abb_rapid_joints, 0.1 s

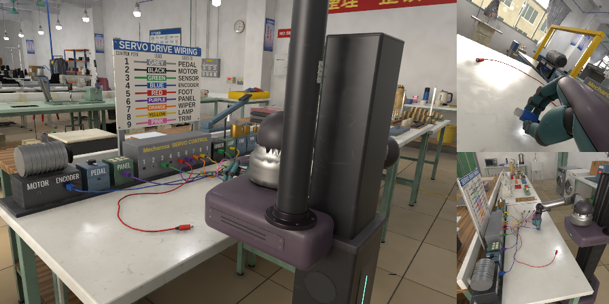R joints 111 100 77 102 -30 75 -86, 329 -158 32, 9 56 -82, 40 73 55, 9, tips 14 36 124, 23 59 125, 6 59 125, -10 43 56, -22 42 51. Torso joints 650. Base. Camera -305 611 403, 63 -74 -25, -75 -66 4
MoveAbsJ [110.9,100.4,76.9,101.6,-30.1,75.0,-86.3], vmax, fine, tool0;
g_MoveTo 8.6;
Set_thumb [14.5,35.6,123.8];
Set_index [23.0,59.4,124.5];
Set_middle [6.2,58.9,124.7];
Set_ring [-9.8,42.8,56.2];
Set_little [-21.7,41.6,50.9];
Set_torso [649.6];
Set_base [0.0,0.0,0.0];

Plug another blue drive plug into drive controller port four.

MoveAbsJ [112.0,102.0,76.8,99.9,-29.0,77.8,-88.7], vmax, fine, tool0;
g_MoveTo 0.0;
Set_thumb [16.2,56.7,115.8];
Set_index [21.7,50.1,121.0];
Set_middle [5.3,49.0,120.1];
Set_ring [-9.9,43.0,56.1];
Set_little [-21.2,41.1,51.3];
Set_base [0.0,0.1,0.0];
